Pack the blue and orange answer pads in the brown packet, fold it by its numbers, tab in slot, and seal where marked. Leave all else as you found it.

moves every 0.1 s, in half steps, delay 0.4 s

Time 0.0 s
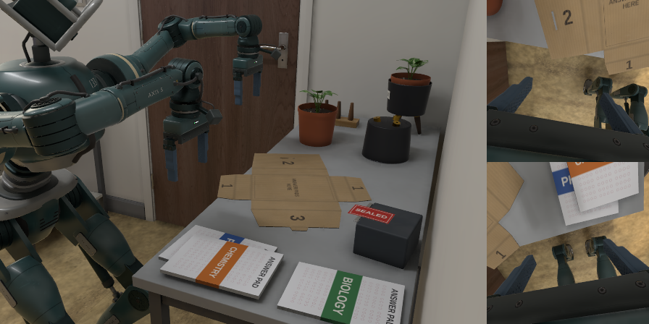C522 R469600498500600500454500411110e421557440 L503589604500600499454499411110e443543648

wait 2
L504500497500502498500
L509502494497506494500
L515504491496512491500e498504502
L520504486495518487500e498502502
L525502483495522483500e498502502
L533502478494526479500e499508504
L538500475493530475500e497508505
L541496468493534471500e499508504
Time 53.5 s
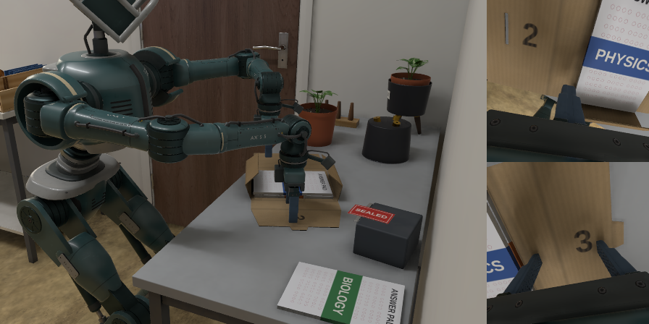C522 R530636516501600501499501400090e461579487 L518624581500600500497500400000e504570652

L517512605
L515530591
L511548569502500500500
L506554544
L504546524
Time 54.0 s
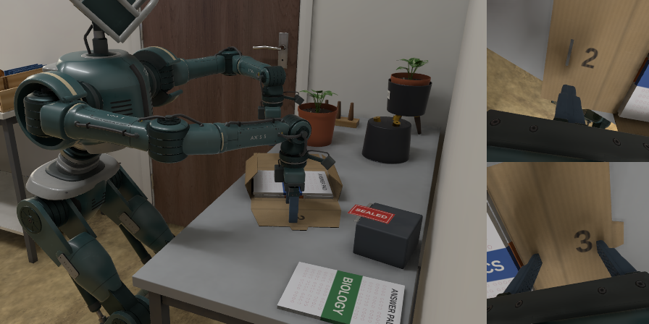C522 R530636516501600501499501400090e461579487 L522625609500600500496500400000e488572673

L502534510
L501526504
L502516500
hold
hold
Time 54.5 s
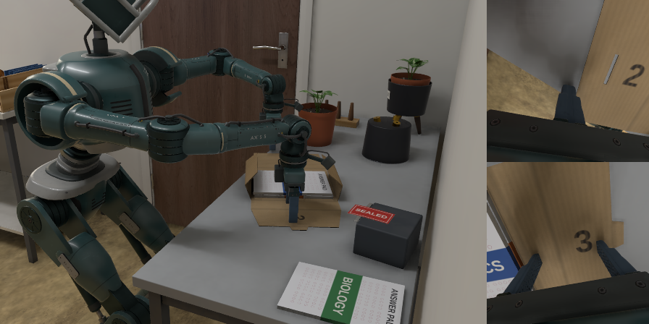C522 R530636516501600501499501400090e461579487 L523636622500600500496500400000e478574681

L498510480
L496508466500498500500
L493496465
L497486482
L499494496
L501512504
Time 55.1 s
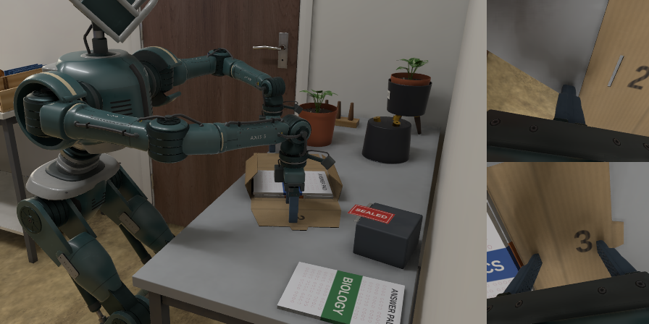C522 R530636516501600501499501400090e461579487 L523637622500600501497501400000e479574681

L501518496
R500526500 L501510484496500501500
L502498479484500501500
L503486481468500502500
L503474483458500502500
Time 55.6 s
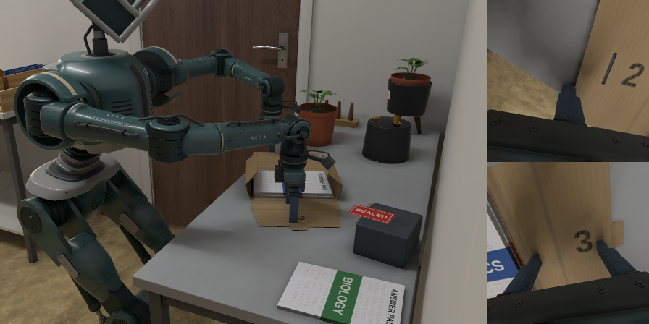C522 R531636516501600501500501400090e461579487 L522637620500600501497501400000e479574681

L503470485455500500500
L503472485457500500500
L503474485457500500500
L504478487457500500500
L504480487457500500500
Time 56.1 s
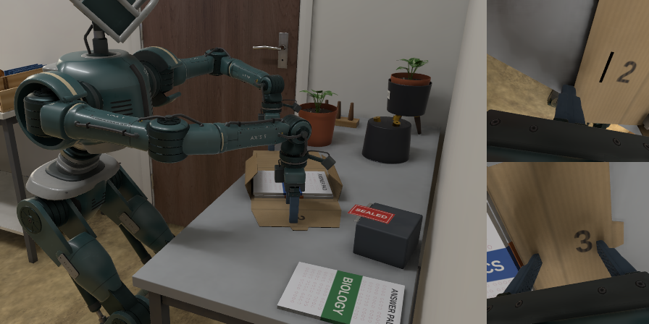C522 R531636516501600501500501400090e461579487 L522635619499599484498484401000e474574684

L504482487459502499500
L504484487460502501500
Re501512504 L502486489464500501500e481506508
L502488491467498500500
L503490483478500500500
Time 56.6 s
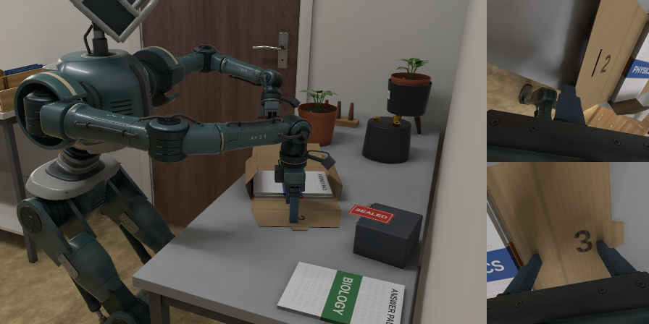C522 R531636516501600501500501400090e461579487 L522629617498586449498449414000e464572689

L502492477488500502500
L502476469498500500500
L502460467502500500540
L501452459506500501540
L501458449508500501540
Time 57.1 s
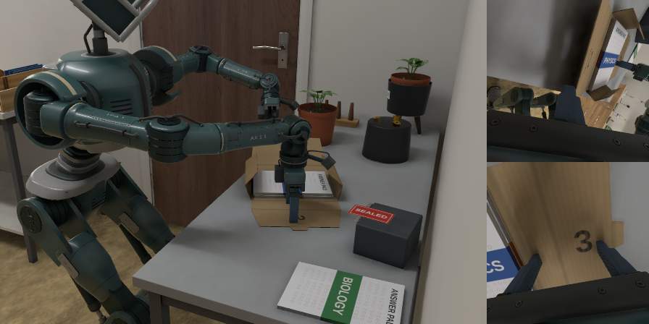C522 R531636516501600501500501400090e461579487 L522625614498567426498426433000e459573691

L501474439508500501540
L502494435508500501532
L502514433510500500500
L500526433510500500500
L501530437508500501500
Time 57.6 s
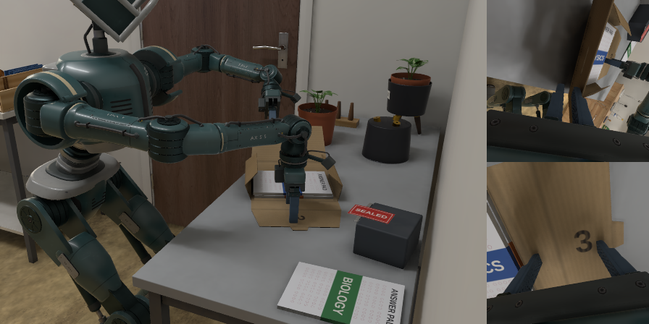C522 R531636516501600501500501400090e461579487 L522615605498569428498428431018e463572690

L500528443508500501500
L501520451
L500512457
L502510457
L500512457
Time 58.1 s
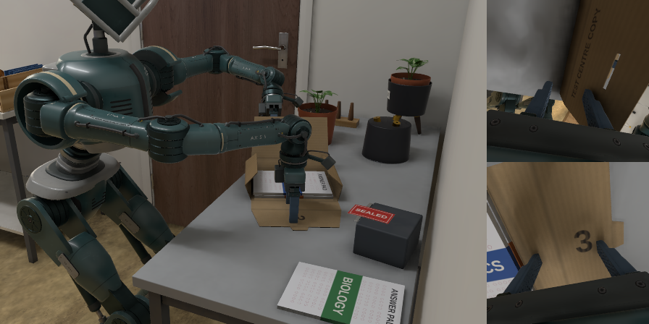C522 R531636516501600501500501400090e461579487 L522618588498575434498434425050e476573683

L501518459
L501526463
L502532467
L501534473e521502480
L501532486
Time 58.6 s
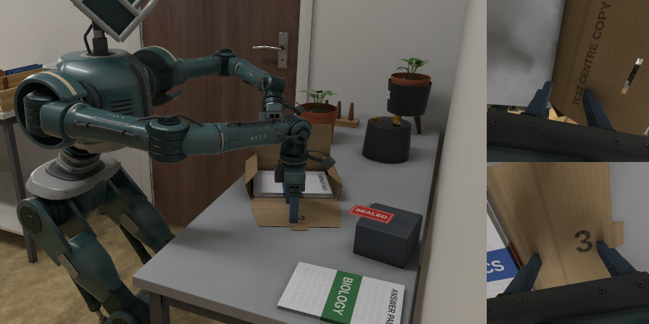C522 R531636516501600501500501400090e461579487 L521621576499577436498436423049e486574676

L502530500
L503522516
L503516530
L503510528
hold
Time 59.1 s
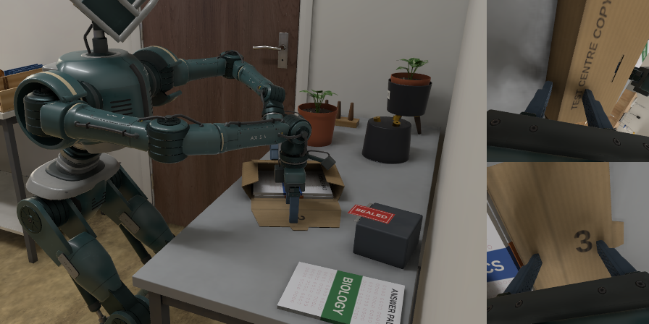C522 R531636516501600501500501400090e461579487 L521627570499576435498435424050e489574672

L503508495
L502506479
L501502473
L503502481
L502504491
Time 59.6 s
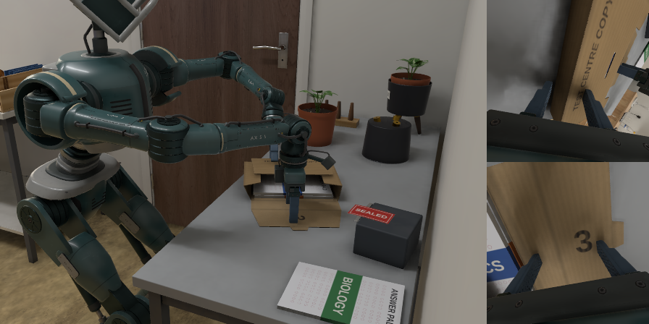C522 R531636516501600501500501400090e461579487 L521629574499576435498435424051e487575675

hold
hold
R500514502
R500504498500500502465
R502494479
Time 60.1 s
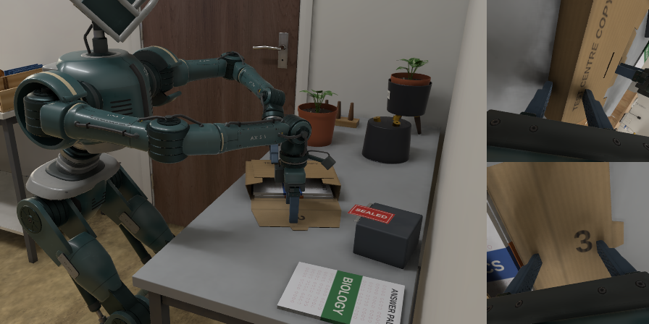C522 R531636516501600501500501400090e461579487 L521629570499576435498435424050e490575672

R506486456502502502500
R510484435504502499500 L502504500502500500500
R511490427504500499500
R509496439
R507502462
R503512483500500502500 L502504500
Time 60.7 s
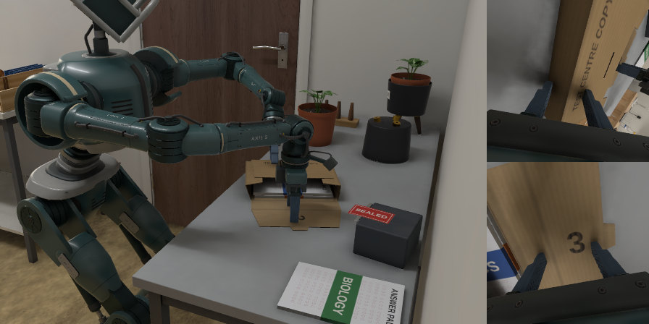C522 R531635512500600501499501400068e460578485 L521629570498576435498435424050e490575672

R501522494
R500526500
R500522500500500498486
R501516504
R501518504
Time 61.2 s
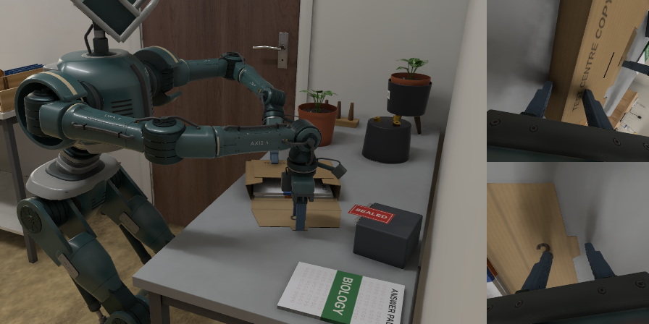C522 R533635499499600504499504400055e459579483 L521629570498576436498435424050e490575672

hold
hold
hold
R502514502490500502500
R502512502482500501500
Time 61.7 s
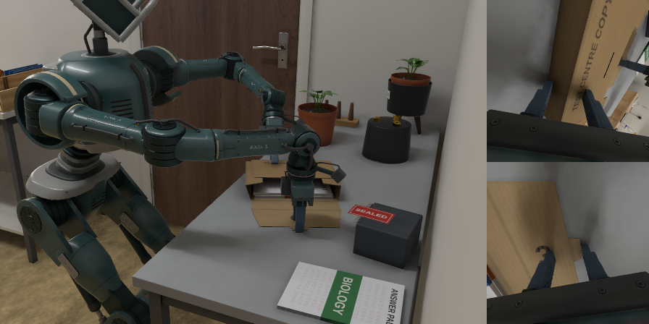C522 R533636500501600504499504400043e459579483 L521629569498576436498436424050e490575672

R502510502474500501500
R502510502476500500505e512490522
R504514499494500501500
R503518495516500499500
R502520500522500500500
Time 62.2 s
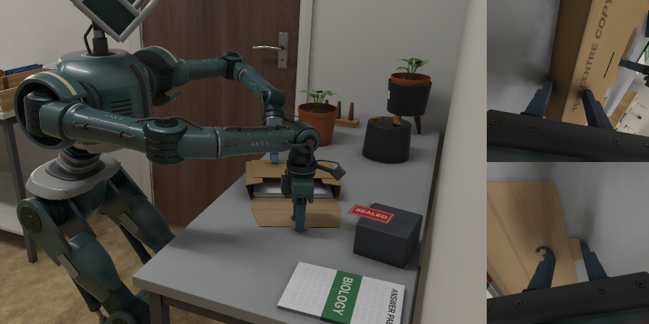C522 R533636500500600496499496400042e460579484 L521629569498576436498435424050e490575672

R502518500516502499497
R502516502
R502516502500502500497
R502514502492500499500
R502512500484500501497
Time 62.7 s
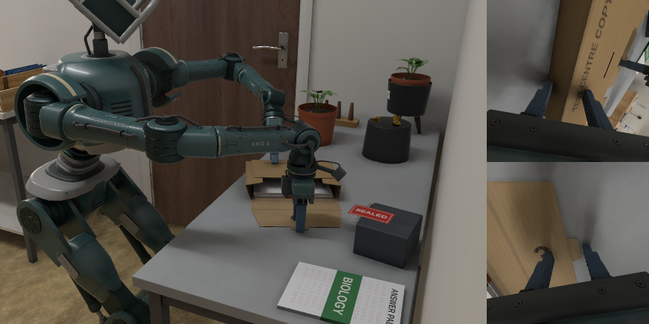C522 R533636499500600500500500400047e460578484 L521629570498576436498436424050e490576672

R502510502476500500500
R502510502470500501500
R503510504467500500500
R503510506467500500497
R504512509467500500500
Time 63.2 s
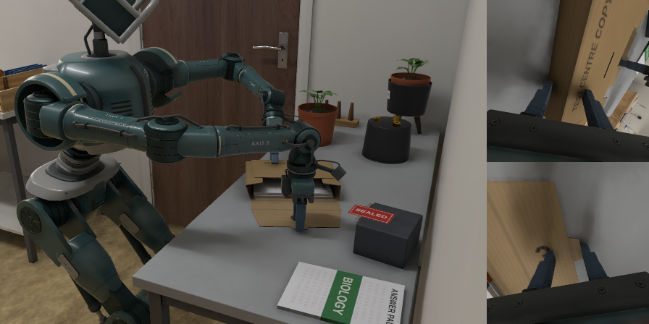C522 R533636500500600497500497400042e460578485 L521629570498576436498436424050e490576672

R502514512471500499497
R503520516490500500500
R503524516508500501497
R503524516512500500500
R503522514506500499497
